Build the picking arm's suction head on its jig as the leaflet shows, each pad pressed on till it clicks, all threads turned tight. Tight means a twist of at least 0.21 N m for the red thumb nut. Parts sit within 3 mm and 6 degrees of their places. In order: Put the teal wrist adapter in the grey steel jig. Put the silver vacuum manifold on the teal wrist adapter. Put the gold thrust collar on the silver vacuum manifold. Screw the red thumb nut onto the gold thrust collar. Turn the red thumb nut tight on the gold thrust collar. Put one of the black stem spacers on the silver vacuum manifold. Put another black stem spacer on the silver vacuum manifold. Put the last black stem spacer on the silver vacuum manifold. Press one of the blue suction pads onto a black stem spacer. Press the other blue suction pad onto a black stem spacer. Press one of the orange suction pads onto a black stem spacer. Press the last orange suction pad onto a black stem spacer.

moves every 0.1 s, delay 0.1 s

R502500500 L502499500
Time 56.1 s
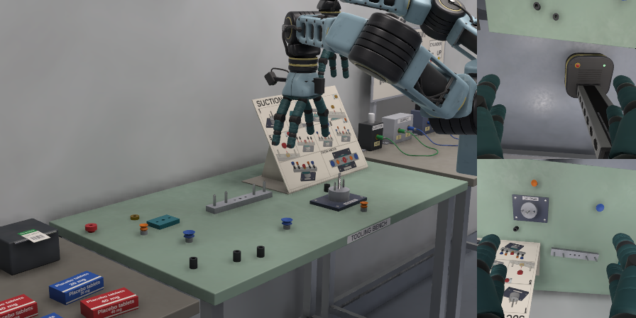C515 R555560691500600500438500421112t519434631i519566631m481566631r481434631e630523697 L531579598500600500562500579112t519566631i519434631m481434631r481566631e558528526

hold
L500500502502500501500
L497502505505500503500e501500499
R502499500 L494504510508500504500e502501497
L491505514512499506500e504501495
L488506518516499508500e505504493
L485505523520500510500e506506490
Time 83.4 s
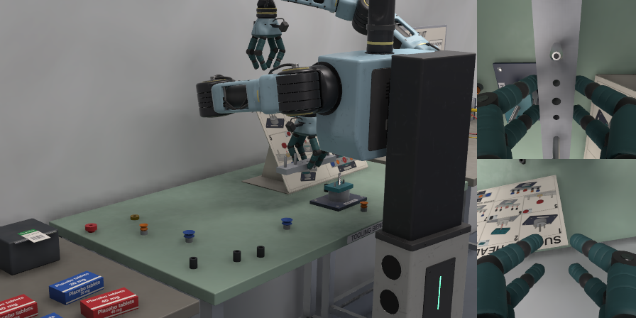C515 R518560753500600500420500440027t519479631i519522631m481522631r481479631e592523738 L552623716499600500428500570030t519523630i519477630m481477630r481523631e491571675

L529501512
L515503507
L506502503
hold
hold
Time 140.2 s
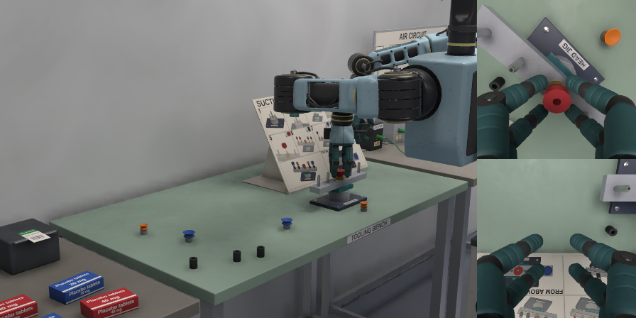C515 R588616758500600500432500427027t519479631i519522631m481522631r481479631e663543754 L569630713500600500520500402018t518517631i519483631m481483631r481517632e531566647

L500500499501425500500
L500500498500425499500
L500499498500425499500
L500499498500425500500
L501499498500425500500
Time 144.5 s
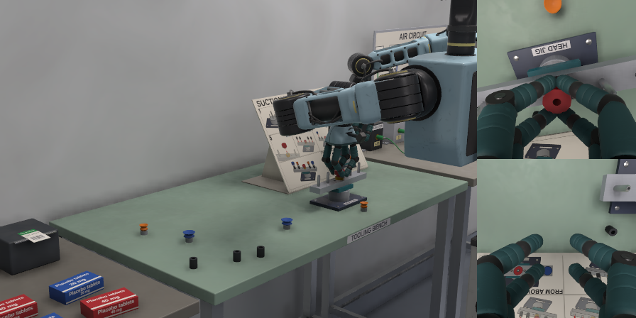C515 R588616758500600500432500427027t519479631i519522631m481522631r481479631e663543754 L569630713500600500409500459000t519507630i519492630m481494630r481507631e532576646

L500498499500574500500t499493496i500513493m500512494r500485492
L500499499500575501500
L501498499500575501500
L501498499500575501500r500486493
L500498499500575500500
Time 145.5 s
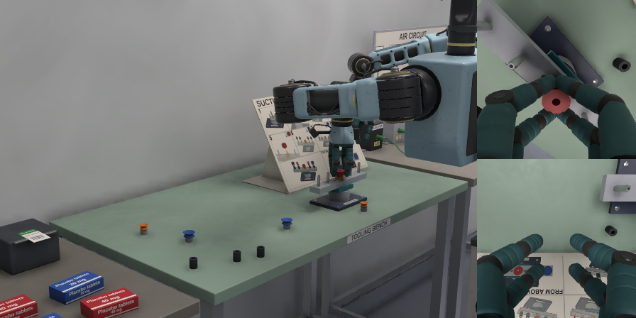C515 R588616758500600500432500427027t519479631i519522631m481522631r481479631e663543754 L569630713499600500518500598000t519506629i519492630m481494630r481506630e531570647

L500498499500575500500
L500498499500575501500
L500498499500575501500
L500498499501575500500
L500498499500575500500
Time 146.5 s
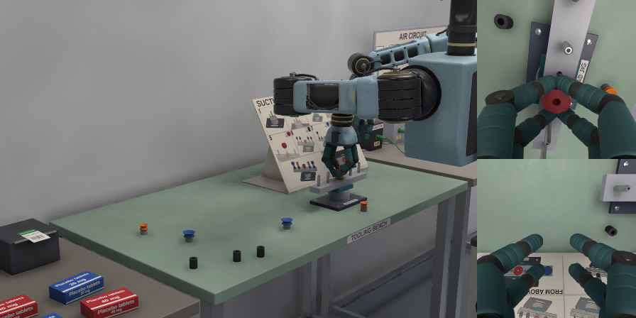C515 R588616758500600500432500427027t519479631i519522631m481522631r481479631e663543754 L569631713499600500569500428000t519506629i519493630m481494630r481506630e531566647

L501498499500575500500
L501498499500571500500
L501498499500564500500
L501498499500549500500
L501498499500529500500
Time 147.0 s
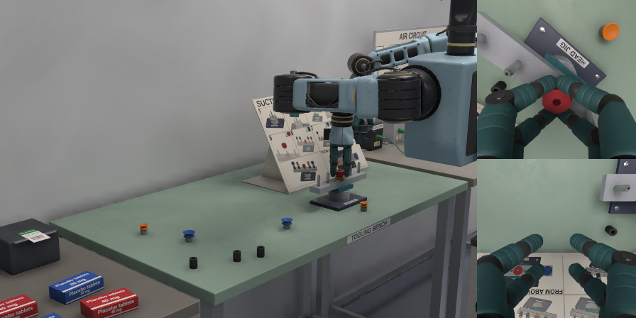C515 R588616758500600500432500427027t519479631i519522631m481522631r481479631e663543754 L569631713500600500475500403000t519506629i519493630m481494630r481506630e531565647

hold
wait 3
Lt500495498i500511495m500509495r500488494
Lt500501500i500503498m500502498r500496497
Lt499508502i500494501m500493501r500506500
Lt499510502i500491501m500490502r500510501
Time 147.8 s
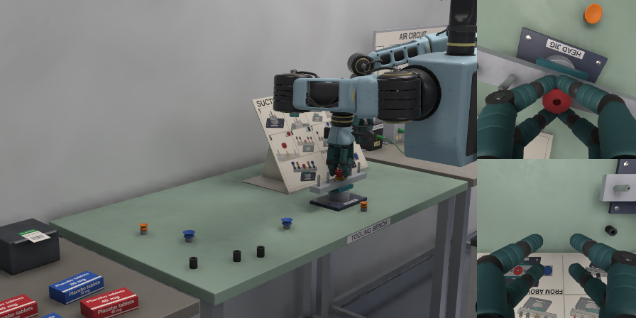C515 R588616758500600500432500427027t519479631i519522631m481522631r481479631e663543754 L569631713500600500458500409000t519507629i519492630m481494629r481508630e531565648

Lt499510502i500490501m500488502r500510501
Lt500508501i500493501m500490502r500509501
Lt500503500i500497500m500495500r500503500
Lt500499500m500499500
L499500499500491500500t500498500i500501500m500501500r500498500
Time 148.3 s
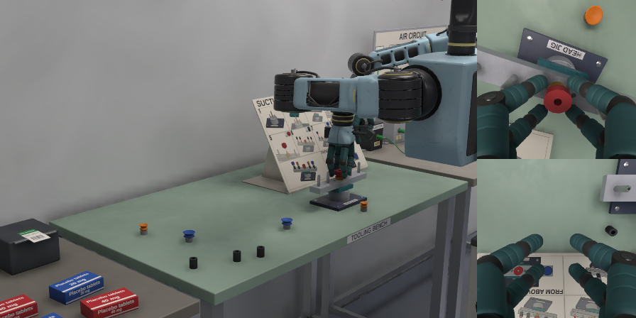C515 R589616758500600500432500427027t519479631i519522631m481522631r481479631e663543754 L570630713500600500458500409019t519518631i519483631m481482631r481518631e531565648

L500500499500474500500m500502500
L500500498500455500500r500499500
L500499498500440500500
L500499498501431499500
L500499499501427499500
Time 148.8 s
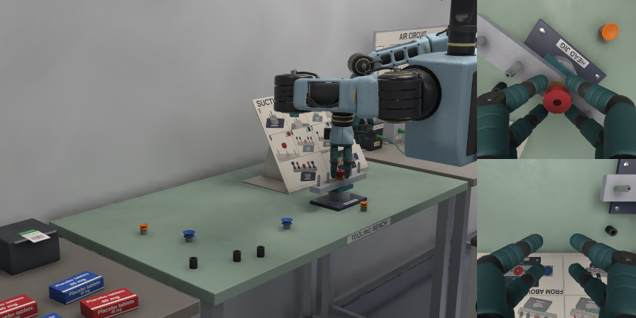C515 R589616758500600500432500427027t519479631i519522631m481522631r481479631e663543754 L570630713500600500510500400017t519517631i519484631m481483631r481517631e531565648

L500499499501426500500
L500500498500425500500
L500500498500425500500
L500500498500425499500
L500499499501425500500
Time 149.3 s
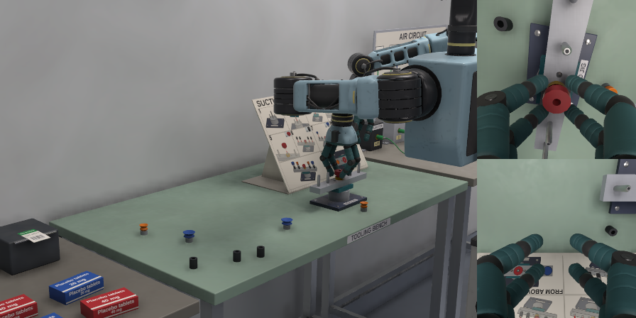C515 R588616758500600500432500427027t519479631i519522631m481522631r481479631e663543754 L569630713500600500593500462016t519517631i519484631m481484631r481517631e531567647

L500499499501425500500
L500499499500425500500
L501499498500425500500
L501500498500425500500
L501500498501425500500
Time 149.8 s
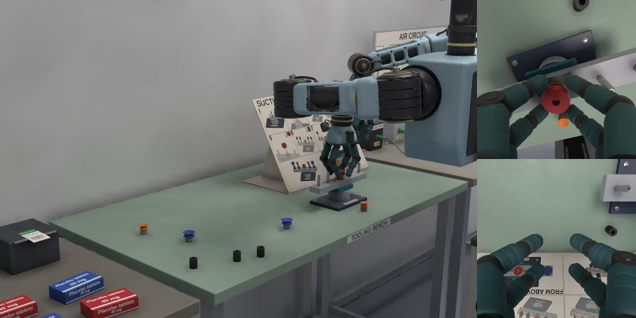C515 R588616758500600500432500427027t519479631i519522631m481522631r481479631e663543754 L569630713500600500576500565016t519517631i519484631m481484631r481517631e531568647

L500500499501425500500
L500499499500425500500
L500499499500426499500e502510500
L500499498500426499500
L500500498500425500500
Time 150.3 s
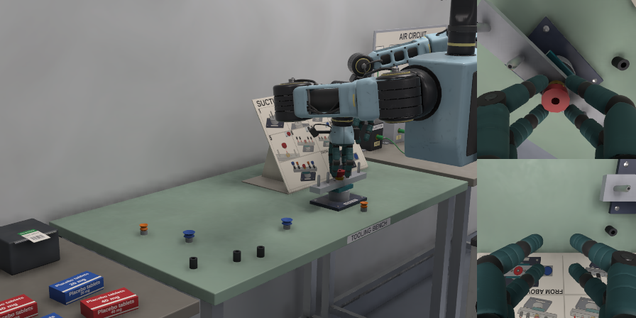C515 R588616758500600500432500427027t519479631i519522631m481522631r481479631e663543754 L570630713500600500476500597016t519517631i519484631m481484631r481517631e531572647

L500500498500425500500
L500500499500425500500
L500499499500425500500
L500499499500425500500
L500500498500425499500
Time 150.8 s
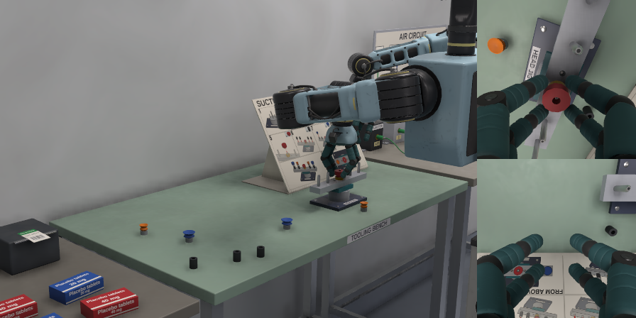C515 R588616758500600500432500427027t519479631i519522631m481522631r481479631e663543754 L569630713499600500403499523016t519517631i519484631m481484631r481517631e532575646

L500500499501429500500
L500500498501436500500
L500499498500452500500
L500499499500472500500
hold
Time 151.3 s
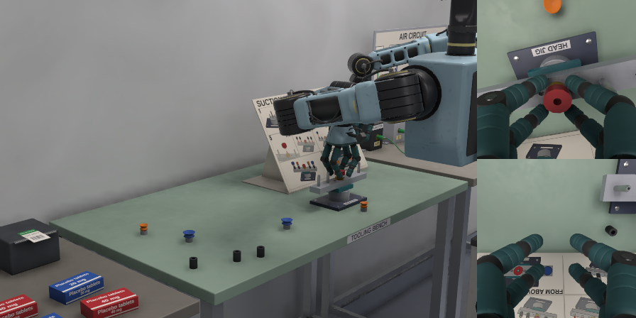C515 R588616758500600500432500427027t519479631i519522631m481522631r481479631e663543754 L569630713499600500423500437016t519517631i519484631m481484631r481517631e532577646

hold
hold
hold
Lt500495500i500505500m500505500r500495500
hold
Lt500495500m500505500r500495500
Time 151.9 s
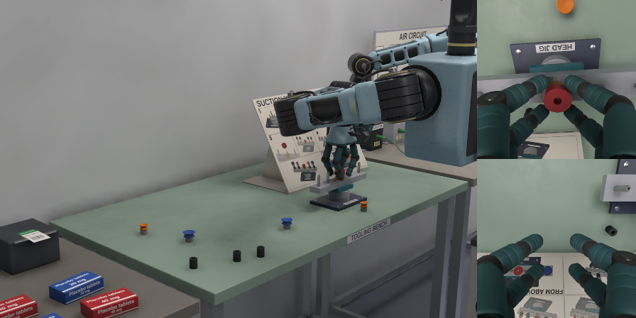C515 R588616758500600500432500427027t519479631i519522631m481522631r481479631e663543754 L569630713499600500426499433010t519513631i519487631m481486631r481514631e532577646

Lt500495500i500505500m500505500r500494500
Lt500499500i500505500m500505500r500494500
Li500500499m500505500r500499500
Li500499499m500505500
Lt500495498i500506498m500504498r500493497
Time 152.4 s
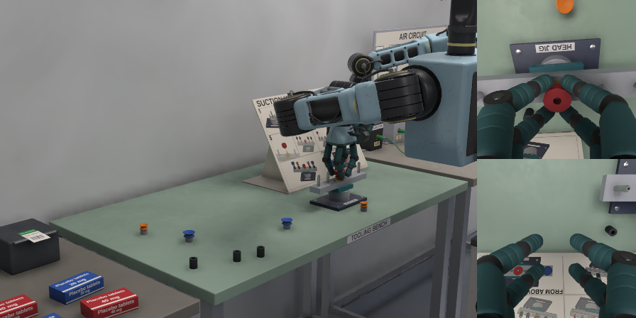C515 R588616758500600500432500427027t519479631i519522631m481522631r481479631e663543754 L569630713499600500426499433008t519512632i519488631m481492632r481512632e532577646

Lt500491497i500512496m500508496r500486495
Lt500490496i500514495m500509495r500485494
L500499498500508500500m500509495r500489495
L500499498500524500500m500510495r500492496
L500499498500542500500i500512495r500491496
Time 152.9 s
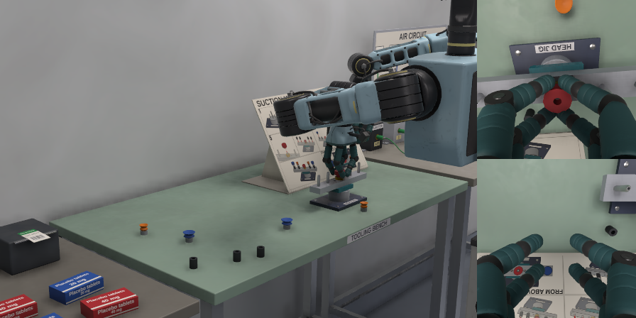C515 R588616758500600500432500427027t519479631i519522631m481522631r481479631e663543754 L569630713499600500420499440000t519508630i519492630m481494630r481506631e532577646

L500499499500557500500t500492497i500512495m500512494r500489495
L500499499500566500500t500492496i500514493m500513493r500486493
L500499499500570500500t499491496m500514493r500485492
L500499499500571500500
L500498499500571500500i500514493
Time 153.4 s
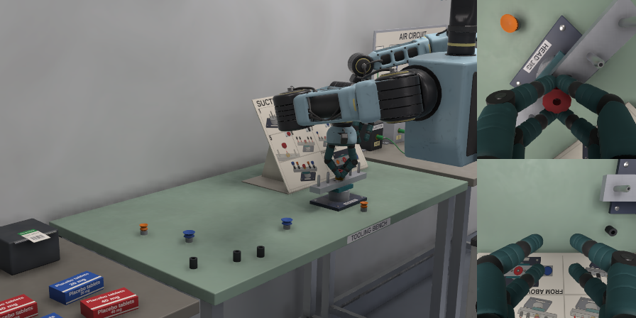C515 R589616758500600500432500427027t519479631i519522631m481522631r481479631e663543754 L569631713499600500404500527000t519506630i519493630m481496629r481504629e532574647

L500498499500571500500
L500498499500572500500
L500498499501572500500
L500498499501572500500
L500498499501571500500
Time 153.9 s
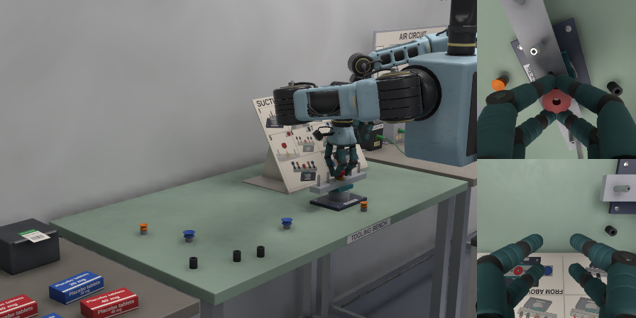C515 R588616758500600500432500427027t519479631i519522631m481522631r481479631e663543754 L570631713500600500475500597000t519506630i519493630m481496629r481504629e531571647

L500498499500571501500
L500498499500571500500
L500498499500572500500
L500498499500572500500
L500498500501572500500
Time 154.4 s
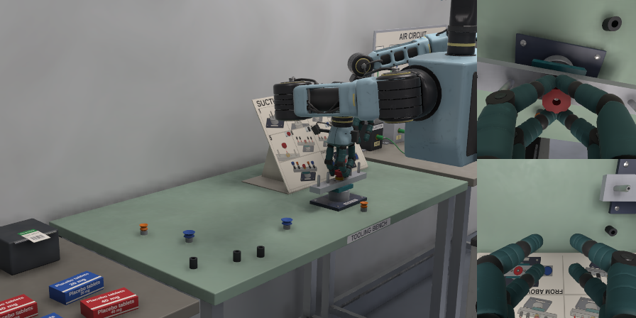C515 R588616758500600500432500427027t519479631i519522631m481522631r481479631e663543754 L569631713500600500571500570000t519505629i519493630m481496629r481504629e531569647

L500498500501571500500
L500498499500571500500
L500498500500572500500
L500498500500572500500
L500498500500572500500
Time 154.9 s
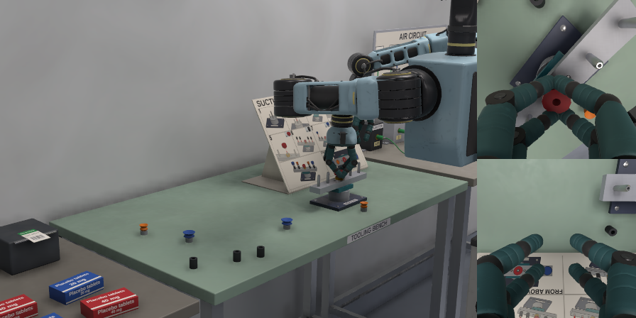C515 R588616758500600500432500427027t519479631i519522631m481522631r481479631e663543754 L569631713500600500597500474000t520502628i519492630m481500628r481508631e531567647

L501497499500572500500
L501497499500569500500
L501497499500562500500
L502497499500548500500i500517492m500505497r500479491
L502496499500529500500
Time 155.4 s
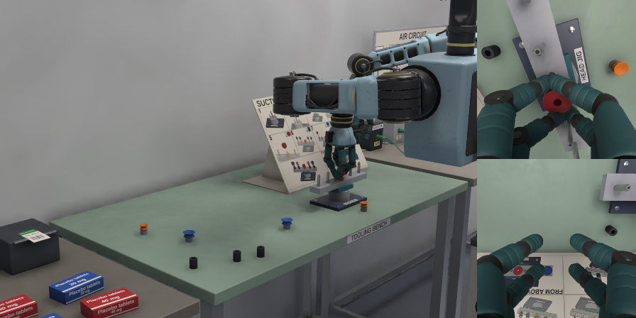C515 R588616758500600500432500427027t519479631i519522631m481522631r481479631e663543754 L569631713500600500537500407000t521499627i519490631m481505626r481513633e531566647

Li500519491
Lr500477489
Lt498499500
hold
L501497499500503500500
L501498499500519500500r500477489
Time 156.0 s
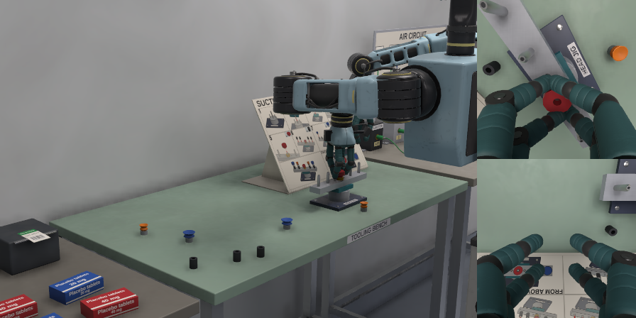C515 R588616758500600500432500427027t519479631i519522631m481522631r481479631e663543754 L569631713500600500526500403000t520499627i519490632m481504626r481512633e531566647

L501498499500535500500
L501498499500533500500m500504498
L501498499500521500500i500520490
Li500521490r500476489
hold
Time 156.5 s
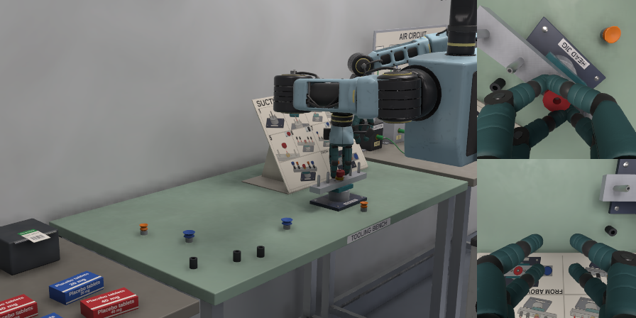C515 R588616757500600500432500427027t519479631i519522631m481522631r481479631e663543754 L569630713500600500494500400000t521496626i519488632m481506625r481513633e531565648

hold
Lr500476489
Lt498506502i500514493m500496501r500483492
Lt498517504i500501497m500483504r500497496
Lt498524506i500491499m500474506r500507498
Lt498526506i500490499m500471507r500508498
Lt498529507i500492500m500466508
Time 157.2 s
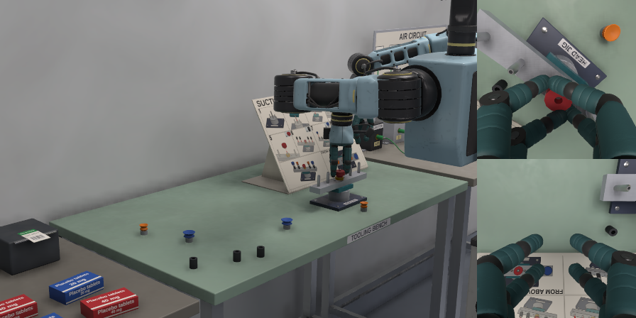C515 R589616758500600500432500427027t519479631i519522631m481522631r481479631e663543754 L569630714500600500493500400003t520502625i519483631m481502623r481518631e531565648

Lt498531506m500463509
Lt498532506m500460509
Lt498514502m500477504
Lt500495500m500501500
Lt500489499m500511499
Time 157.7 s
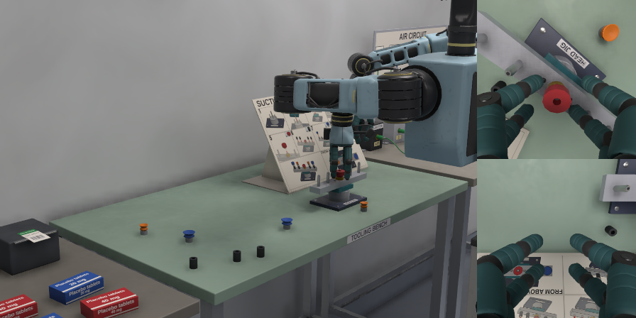C515 R588616758500600500432500427027t519479631i519522631m481522631r481479631e663543754 L569630713500600500492500400036t518531632i519479631m481466632r481522631e531565648

Lm500512499
hold
Lt500498500
L500499498
L500494498
L500487498
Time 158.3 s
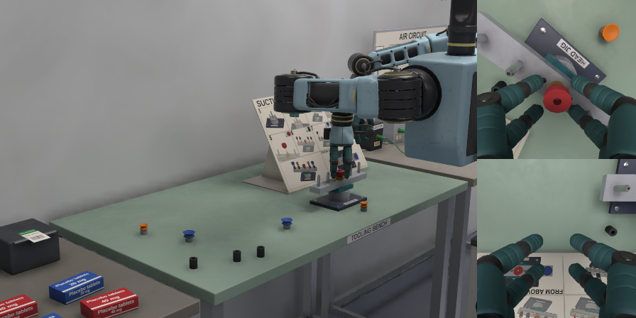C515 R588616758500600500432500427027t519479631i519522631m481522631r481479631e663543754 L569630713500600500492500400027t518522631i519479631m481478631r481522631e531565648

L499477496500499500500
L497469492500497500500
L490464480500491500500
L482464467500484500500
L473471452500477500500
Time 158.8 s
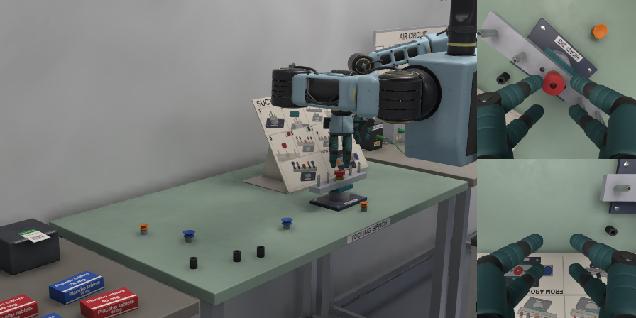C515 R589616758500600500432500427027t519479631i519522631m481522631r481479631e663543754 L568619709500600500498500400027t518522631i519479631m481478631r481522631e526559642

L468480442500472499500
L464490436499469499500
L463497434499467499500
L463503433499466500500
L464507433499466500500
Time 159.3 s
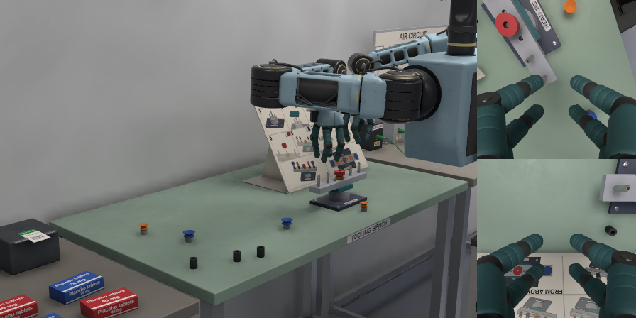C515 R588616758500600500432500427027t519479631i519522631m481522631r481479631e663543754 L554613685500600502538502408027t518522631i519479631m481478631r481522631e514558615

L464510433498467500500
L464512434498467500500
L464514434498467500500
L464515435499467500500
L464517435499467500500
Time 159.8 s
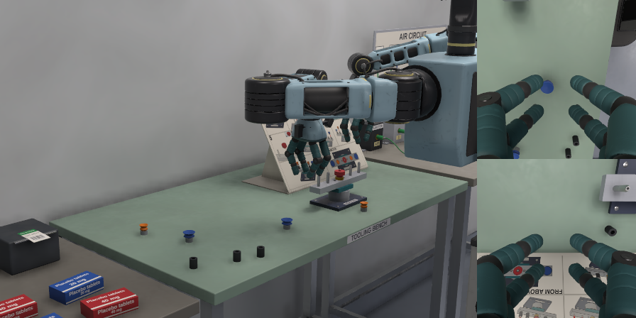C515 R588616757500600500432500427027t519479631i519522631m481522631r481479631e663543754 L539617658500600502577501436027t518522631i519479631m481478631r481522631e516560581

L464518435499468500500
L465519435499468500500
L465520435499468500500
L466522436499468500500
L467523438499469500500e542497458
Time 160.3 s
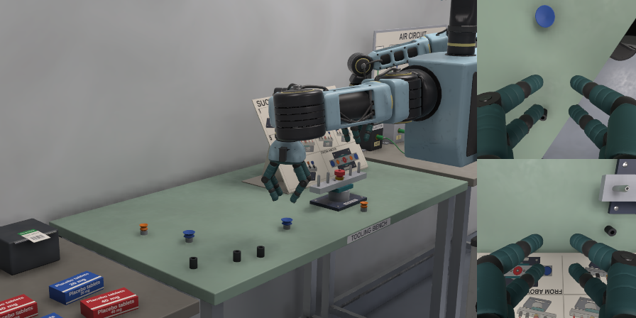C515 R588615757500600500432500427027t519479631i519522631m481522631r481479631e663543754 L524625631500600502598500478027t518522631i519479631m481478631r481522631e533560552

L470523444499472500500e535498469
L474521453499476500500e527498479
L481520465499482500500e517499487
L487518476499488501500
L494512487
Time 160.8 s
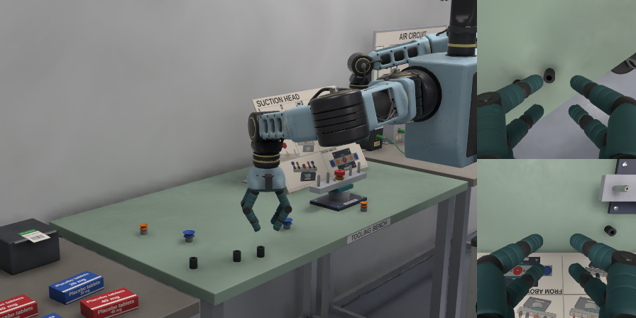C515 R588615757500600500432500427027t519479631i519522631m481522631r481479631e663544754 L512634611501600501599499514027t518522631i519479631m481478631r481522631e544560543

L498505494
hold
hold
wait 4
L502499501
hold
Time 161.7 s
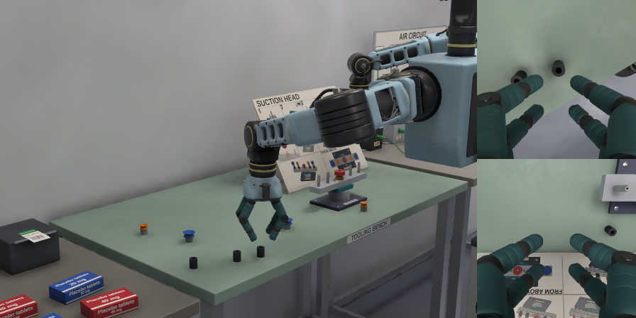C515 R588616757500600500432500427027t519479631i519522631m481522631r481479631e663544754 L511637608499600500599500517027t518522631i519479631m481478631r481522631e545560543

hold
hold
L502509499500499500500
L502517498500499499500
L502524498
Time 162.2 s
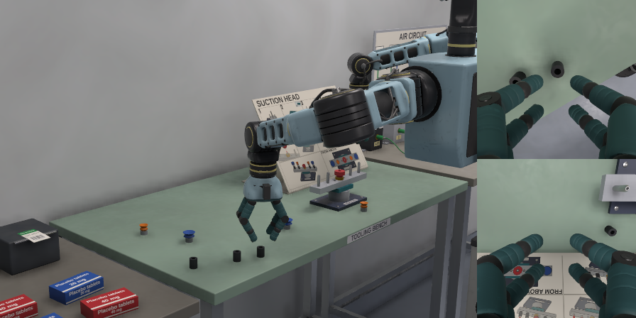C515 R588616757500600500432500427027t519479631i519522631m481522631r481479631e663544754 L512639608500600500598500518027t518522631i519479631m481478631r481522631e544560543

L502524499
L502521499
L501516499
L502510499
hold
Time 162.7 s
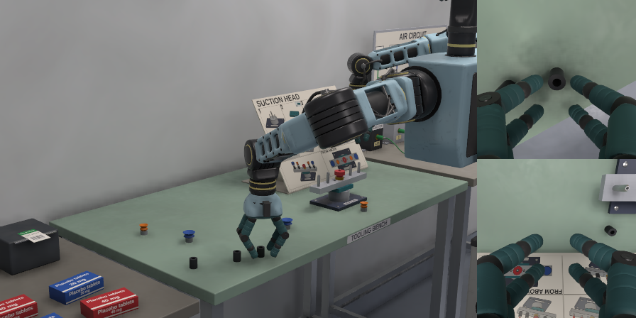C515 R588616757500600500432500427027t519479631i519522631m481522631r481479631e663544754 L512648608501600500598499518027t518522631i519479631m481478631r481522631e541560545

hold
hold
Lt500495500i500506500m500506500r500494500
Lt500498500i500502500m500502500r500498500
Lt500496499i500507498m500507498r500493498
Lt500495500i500505500m500505500r500495500
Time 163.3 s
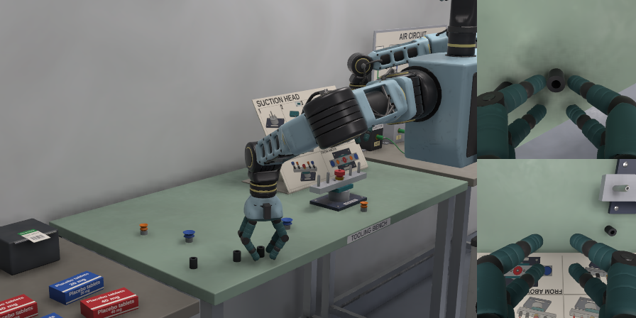C515 R588616757500600500432500427027t519479631i519522631m481522631r481479631e663544754 L512648608500600500598499518020t518519631i519482631m481481631r481518631e541560545

Lt500496500
Lt500497501i500503501m500503501r500497501
Lt500501500i500499500m500504500r500496500
Lt500498499i500504499m500503499r500497499
Lt500494497i500509496m500507497r500494497
Lt500494498i500509497
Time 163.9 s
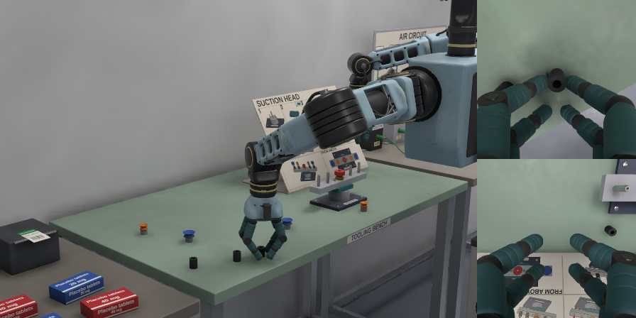C515 R588616757500600500432500427027t519479631i519522631m481522631r481479631e663544754 L512648608500600500598500518013t518515631i519486631m481489630r481511630e541560545

Lr500495498
hold
L501498500
L501493500r500499500
L502488501
L506483508500498500500
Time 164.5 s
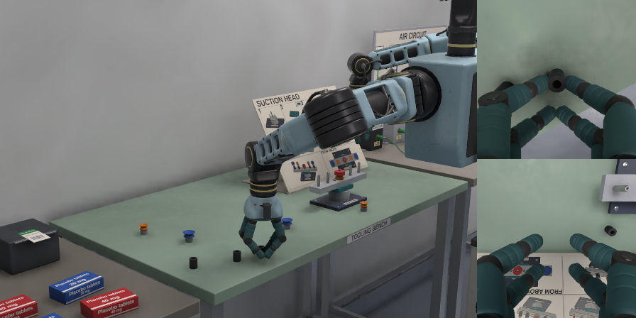C515 R588616757500600500432500427027t519479631i519522631m481522631r481479631e663544754 L512647608500600500598500518012t518515630i519486631m481492628r481507628e542560545

L513482518500495500500
L521481533500491500500
L529482544500488500500
L535482554500485500500
L539482559500484500500
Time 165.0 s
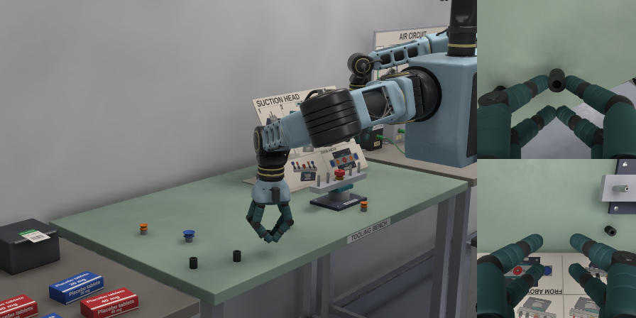C515 R588615757500600500432500427027t519479631i519522631m481522631r481479631e663544754 L519640620500600500596500528012t518515630i519486631m481492628r481507628e535561550

L541482562500483500500e455507553
L542482563500483499500e456504563
L542483563500483499500e459500571
L542484563500483499500e466500578
L542485563501483500500
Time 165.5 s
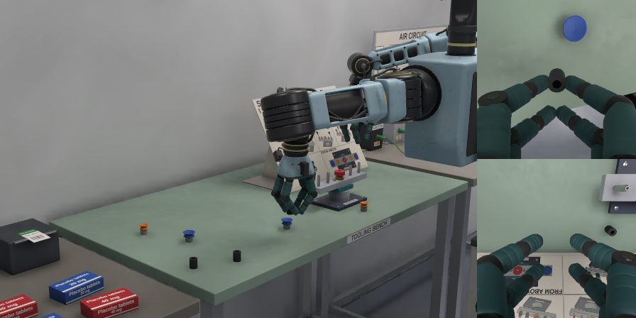C515 R588616757500600500432500427027t519479631i519522631m481522631r481479631e663544754 L535632646500600499586500551012t518515630i519486631m481492628r481507628e517563577

L542485563501482500500
L543485563501482500500
L543485564501482499500
L543485564501483499500
L542485564501483499500
